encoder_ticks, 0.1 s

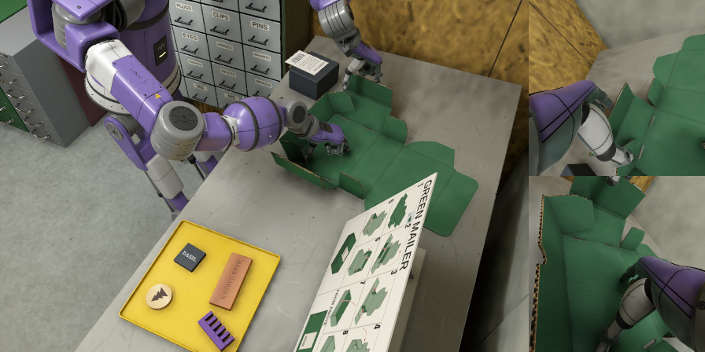R joints 81 18 -98 81 42 -39 42, 506 69 10, 3 3 -100, 74 67 5, 79, tips 15 -20 118, 15 104 124, 6 44 74, -10 40 66. L joints 104 46 -105 100 56 -82 106, 519 235 136, -8 -8 -99, -70 -70 12, 47, tips 15 -4 124, 15 -89 125, 6 -43 74, -10 -40 66. Torso joints 505. Base. Camera 799 -704 914, -35 53 -77, 87 50 -5
2968,2250,936,2973,2521,1606,2530,79,15,-20,118,15,104,124,6,44,74,-10,40,66,3235,2574,858,3191,2689,1115,3254,47,15,-4,124,15,-89,125,6,-43,74,-10,-40,66,505,0,0,2048

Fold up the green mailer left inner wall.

2954,2236,920,2938,2537,1612,2516,64,18,-16,120,16,92,127,6,44,73,-10,40,66,3235,2531,859,3220,2683,1112,3252,46,15,-4,123,15,-87,124,6,-43,75,-10,-40,67,506,0,0,2048
